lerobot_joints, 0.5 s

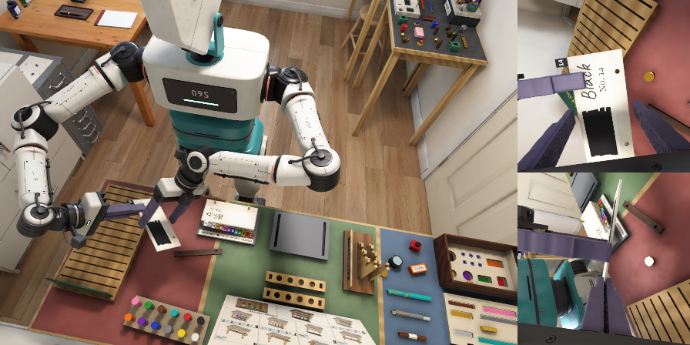R joints 76 42 -77 76 -51 97 -5, 417 -136 191, -52 57 -64, 43 -47 -77, 2. L joints 98 22 -104 120 -126 54 -25, 437 -76 179, 43 -48 -77, -52 57 -64, 93. Torso joints 385. Base. Camera 743 226 1032, -53 -4 -85, -16 99 5
{"right_j1.pos": 76.3, "right_j2.pos": 41.6, "right_j3.pos": -77.4, "right_j4.pos": 76.4, "right_j5.pos": -50.8, "right_j6.pos": 97.2, "right_j7.pos": -4.8, "right_grip.pos": 2, "left_j1.pos": 97.7, "left_j2.pos": 22.1, "left_j3.pos": -103.7, "left_j4.pos": 120.1, "left_j5.pos": -125.6, "left_j6.pos": 54.5, "left_j7.pos": -25.1, "left_grip.pos": 72, "t1.pos": 385.3, "forward.pos": 0.0, "left.pos": 0.0, "turn_left.pos": 0.0}

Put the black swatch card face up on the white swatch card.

{"right_j1.pos": 76.3, "right_j2.pos": 41.5, "right_j3.pos": -77.4, "right_j4.pos": 76.3, "right_j5.pos": -50.8, "right_j6.pos": 97.3, "right_j7.pos": -4.9, "right_grip.pos": 16, "left_j1.pos": 97.5, "left_j2.pos": 21.8, "left_j3.pos": -103.7, "left_j4.pos": 119.8, "left_j5.pos": -125.9, "left_j6.pos": 54.6, "left_j7.pos": -25.0, "left_grip.pos": 54, "t1.pos": 385.3, "forward.pos": 0.0, "left.pos": 0.0, "turn_left.pos": 0.0}
